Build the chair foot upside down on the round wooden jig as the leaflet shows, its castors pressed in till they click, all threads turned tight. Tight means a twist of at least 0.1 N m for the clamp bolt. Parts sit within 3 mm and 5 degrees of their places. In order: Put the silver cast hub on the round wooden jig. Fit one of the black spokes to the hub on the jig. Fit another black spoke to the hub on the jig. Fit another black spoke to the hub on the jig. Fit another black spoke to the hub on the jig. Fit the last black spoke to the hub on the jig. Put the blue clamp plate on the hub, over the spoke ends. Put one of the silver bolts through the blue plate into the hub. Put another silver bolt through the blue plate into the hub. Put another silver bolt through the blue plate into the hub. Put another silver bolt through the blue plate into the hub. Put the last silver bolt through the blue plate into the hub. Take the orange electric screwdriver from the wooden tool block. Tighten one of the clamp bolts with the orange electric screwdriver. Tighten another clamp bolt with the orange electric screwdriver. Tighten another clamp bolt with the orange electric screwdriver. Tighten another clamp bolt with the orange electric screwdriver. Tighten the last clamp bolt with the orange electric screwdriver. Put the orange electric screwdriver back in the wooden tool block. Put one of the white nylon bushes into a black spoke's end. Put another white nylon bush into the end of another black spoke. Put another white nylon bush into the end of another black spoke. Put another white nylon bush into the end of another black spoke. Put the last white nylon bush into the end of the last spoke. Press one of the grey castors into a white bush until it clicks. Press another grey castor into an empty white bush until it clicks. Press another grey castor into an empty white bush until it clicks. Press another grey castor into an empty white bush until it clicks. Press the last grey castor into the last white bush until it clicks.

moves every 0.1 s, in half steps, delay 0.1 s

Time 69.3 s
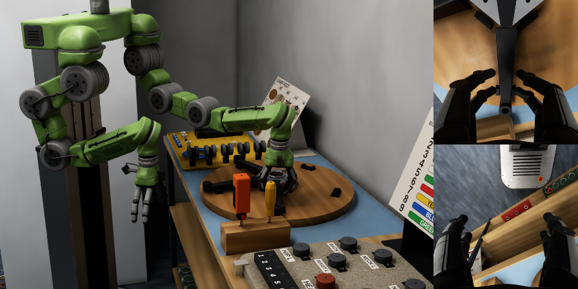C519 R448686630500600500531500595126t518426647i518574647m482574647r482426647e376645646 L549679652499600507600502492035t519525647i518474647m482475647r482525646e488625693

L504472534500492500500
L509468560500484500500
L512470582500478500500
L514474605500474500500
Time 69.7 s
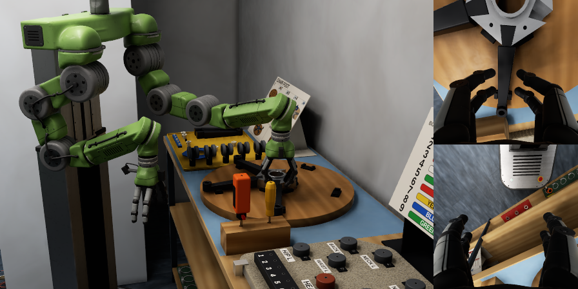C519 R448686629500600500531500595126t518426647i518574647m482574647r482426647e376645646 L550673661499600507600501500035t519526646i518474647m482475647r482525646e487624697

L514478621501470502500
L512482629501468502500
L507484632502466501500
L502486633502466501500
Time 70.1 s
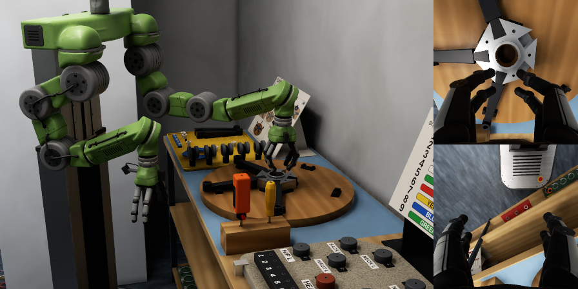C519 R448686630500600500531500595126t518426647i518574647m482574647r482426647e376645646 L554669687497600506597501522035t519526646i518474647m482475647r482525646e486625710

L501488632502468501500
L496492633502468501500
L492494632502468501500
L488496633502468501500
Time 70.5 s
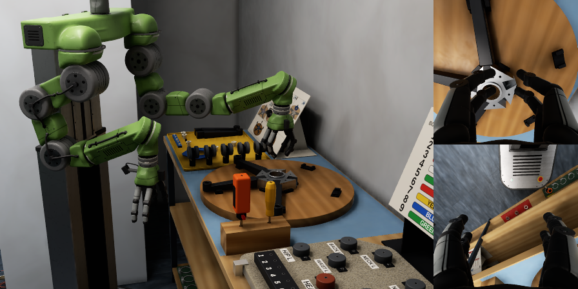C519 R448686630500600500531500595126t518426647i518574647m482574647r482426647e376645646 L554667715496600505589501545035t519526646i518474647m482475647r482525646e484625723

L485496630500468500500
L483496630500468500500
L479498629502468501500
L474498630502468501500
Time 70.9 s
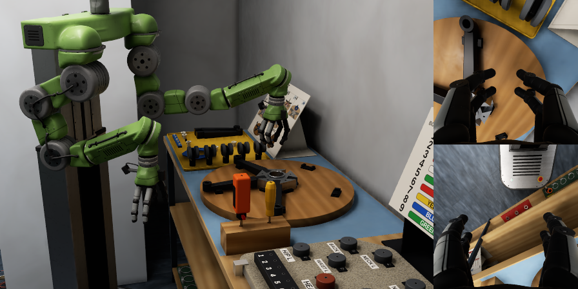C519 R448686630500600500531500595126t518426647i518574647m482574647r482426647e376645646 L552666743495600504576501565035t519526646i518474647m482475647r482525646e481624735

L470498629502468501500
L467498626502468501500
Re500502500 L463500625502468501500e485482548
L459500624502470501500
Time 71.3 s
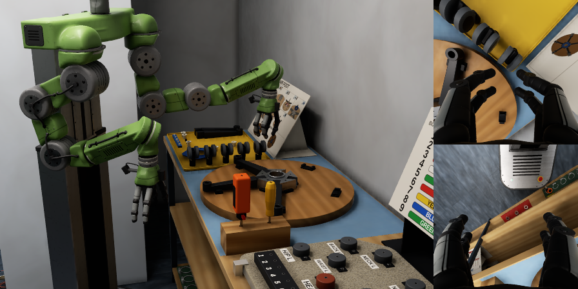C519 R448686630500600500531500595126t518426647i518574647m482574647r482426647e376645646 L546667771494600503558501581035t519526646i518474647m482475647r482525646e478624747

L456500623502470499500
L454504622502468499500
L452504622502468501500
L446506618502468501500
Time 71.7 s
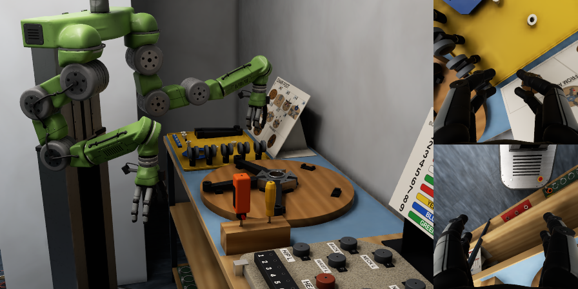C519 R448686630500600500531500595126t518426647i518574647m482574647r482426647e376645646 L537667798494600501537501593035t519526646i518474647m482475647r482525646e476621758

L443506615502468499500
L439508614502468499500
L437512614502468499500
L434516611502468499500
